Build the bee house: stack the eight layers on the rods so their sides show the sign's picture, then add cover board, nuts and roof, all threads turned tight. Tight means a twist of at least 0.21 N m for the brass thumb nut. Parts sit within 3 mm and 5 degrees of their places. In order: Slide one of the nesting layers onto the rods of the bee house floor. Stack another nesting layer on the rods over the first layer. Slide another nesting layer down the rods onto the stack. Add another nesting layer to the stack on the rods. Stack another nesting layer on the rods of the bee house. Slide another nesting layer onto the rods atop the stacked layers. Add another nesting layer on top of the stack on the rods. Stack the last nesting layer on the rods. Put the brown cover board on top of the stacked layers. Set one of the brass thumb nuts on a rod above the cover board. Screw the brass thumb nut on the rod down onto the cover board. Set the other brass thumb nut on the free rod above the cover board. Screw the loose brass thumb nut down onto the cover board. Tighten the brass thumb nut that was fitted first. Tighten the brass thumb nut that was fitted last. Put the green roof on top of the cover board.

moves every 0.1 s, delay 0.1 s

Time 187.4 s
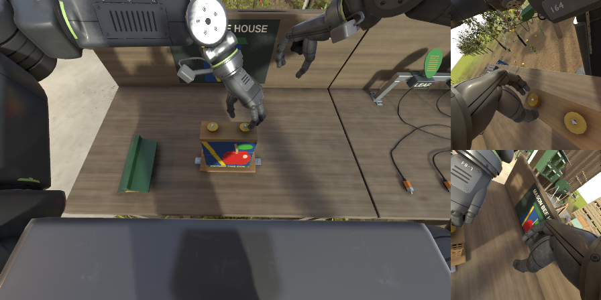C562 R538561341500600500436500577040t513513604i520566605m505566605r492534556l482533550e612518277 L509578317500600500414500552040t513487604i520435605m505434605r492466554l482467548e421529310

R472508485500482500500 L438503533500476500500l500500501e450504474
R462512480500475500500 L436508534500476500500l500500501e453505472
R456515475500470500500 L436510534500477501500
R451517472500466500500 L437511533500477501500l501500501
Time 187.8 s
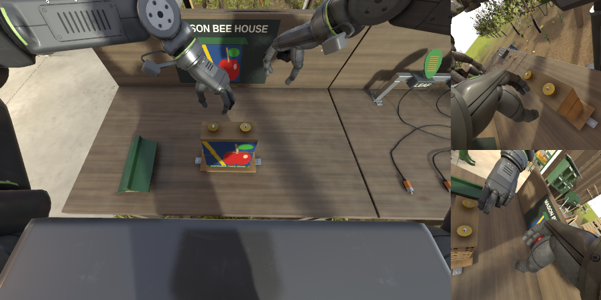C562 R532564337500600500425500566040t513513604i520566605m505566605r492534556l482533550e611518280 L493578326501600500405501531040t513487604i520435605m505434605r492466555l482467549e406530302

R448518470500464501500e476506531 L439511532500478501500
R447519470500463501500 L444511530500479500500
R446519470500463501500 L451510526501482500500
R447519470500463501500 L462507520501486501500
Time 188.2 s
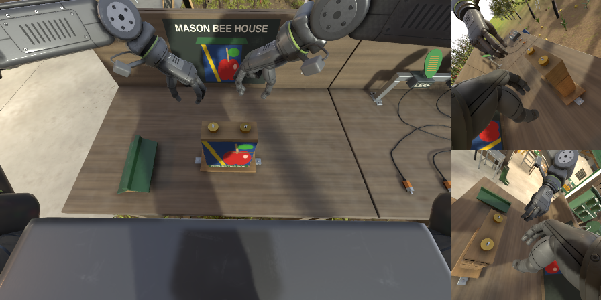C562 R515570328501600500405501530040t513513604i520566605m505566605r492534556l482533550e605520288 L473582337501600500400501505040t513487604i520435605m505434605r492466556l482467550e395533294

R448518470500464501500 L474505513501491501500
R453516473500467501500e461515533 L485502507500495501500
R459514476499472501500
R469510481499478501500
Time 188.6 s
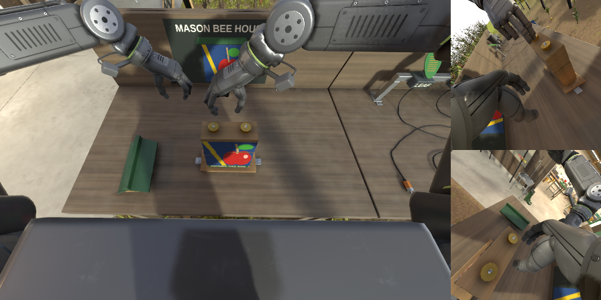C562 R499576320501600500400501493040t513513604i520566605m505566605r492534556l482533550e594524299 L464584342500600500400500495040t513487604i520435605m505434605r492466556l482467550e391535290

R479508486500485501500
R488507492500491501500
R495509495
R499514497
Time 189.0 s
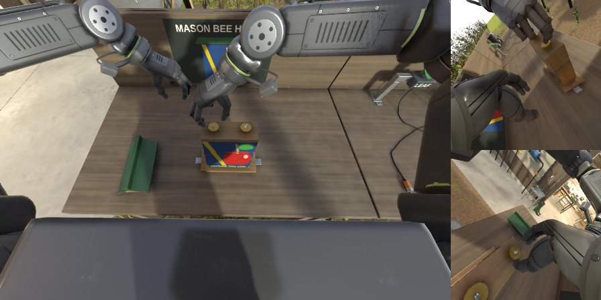C562 R492579316500600500403500476040t513513604i520566605m505566605r492534556l482533550e586527305 L464584342500600500400500495040t513487604i520435605m505434605r492466556l482467550e390535289

R500518498
R501518499
R501515499
R501510499
